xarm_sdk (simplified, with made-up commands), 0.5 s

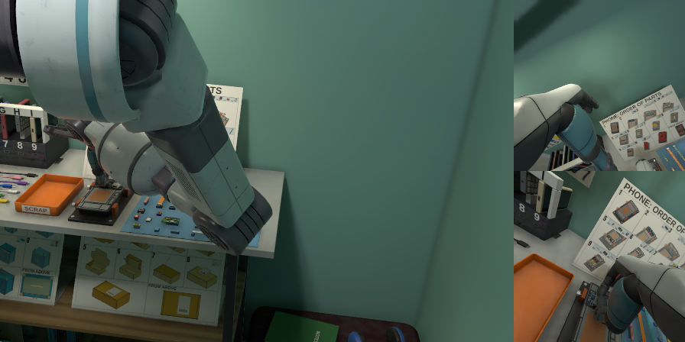R 665 -2 40, 4 -1 -100, 99 -15 4, 0, tips 24 49 133, 28 66 135, 8 55 84. L 726 -4 509, 0 0 -100, -100 0 0, 119, tips 22 14 152, 30 -130 154, 6 -130 154. Camera -634 -375 707, 91 -1 -42, 2 -100 7
right.set_servo_cartesian([664.7, -1.7, 39.9, 177.5, 0.0, 81.5])
right.set_gripper_position(0)
right.move_thumb(23.8, 49.3, 132.8)
right.move_index(27.7, 66.2, 134.7)
right.move_middle(8.5, 54.8, 84.2)
left.set_servo_cartesian([726.1, -4.4, 508.6, 179.8, -0.2, -90.1])
left.set_gripper_position(850)
left.move_thumb(21.5, 13.5, 151.9)
left.move_index(29.9, -129.7, 153.6)
left.move_middle(5.8, -130.2, 154.5)

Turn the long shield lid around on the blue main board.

right.set_servo_cartesian([664.4, -6.5, 54.5, 179.6, 0.3, 94.7])
right.set_gripper_position(9)
right.move_thumb(23.8, 42.3, 133.8)
right.move_index(26.7, 74.2, 135.7)
right.move_middle(8.5, 54.7, 92.5)
left.set_servo_cartesian([726.0, -4.0, 508.7, 179.8, -0.3, -90.1])
